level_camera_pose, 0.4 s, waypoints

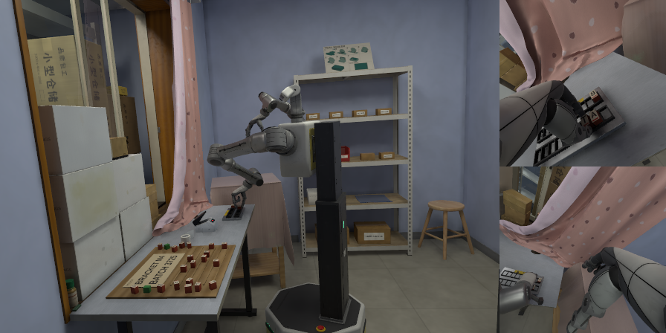R 33 114 2154, 0 100 0, -91 0 42, 104, tips 9 -10 133, 25 112 135, 7 113 135, -11 113 131. L -106 554 2072, 0 100 2, 100 0 -9, 8, tips 16 -34 134, 17 -67 135, 7 -48 68, -11 -47 60. Base. Camera 598, -1 14 99, 100 7 0
R508529789500600500409500542104t500500500i500500500m500500500r500500500 L473639768500600502600500491008t500500500i500500500m500500500r500500500 B500500500

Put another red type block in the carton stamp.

L474639768500600502600500491010t500501500i500499500
